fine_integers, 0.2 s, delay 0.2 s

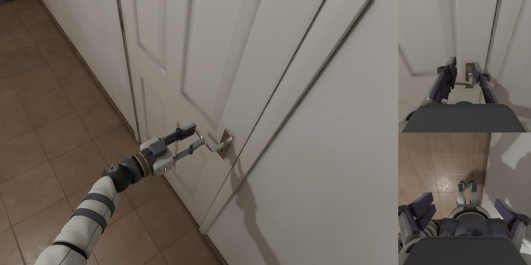R 279 38 1112, 0 0 -100, 0 -100 0, 120. L 675 297 1131, 100 0 -6, 0 -100 0, 35. Camera 413 40 1698, 41 38 -83, 79 -60 12
27863,3825,111190,31409,-6,-33,11994,67519,29747,113118,22816,-14,21560,3549

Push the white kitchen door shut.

27852,3832,111211,31418,-7,6,12000,66077,29873,113095,22960,26,21396,10196
